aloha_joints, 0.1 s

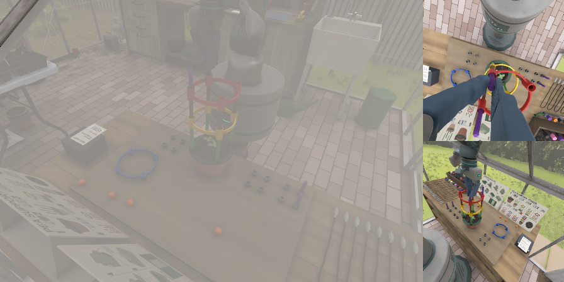R joints -16 -5 123 0 63 3, 364 97 1222, -2 -1 -100, -23 97 0, 10. Torso joints 277. Base. Camera 885 570 1533, -57 -49 -66, -68 73 4
[-0.285, -0.095, 2.150, -0.004, 1.104, 0.058, 0.12, 0.277, 0.000, 0.000, 0.000]

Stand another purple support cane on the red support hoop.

[-0.284, -0.095, 2.150, -0.004, 1.105, 0.057, 0.24, 0.276, 0.000, 0.000, 0.000]
